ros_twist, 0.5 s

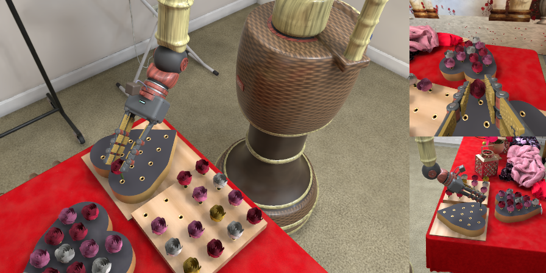R 622 261 131, 63 55 -56, 66 -75 0, 29. Camera 561 750 747, -19 -62 -76, -96 29 0

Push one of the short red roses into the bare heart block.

twist: {linear: {x: 0.006, y: -0.004, z: -0.006}, angular: {x: 0.00, y: 0.00, z: 0.00}}
gripper: {position: 0.024}
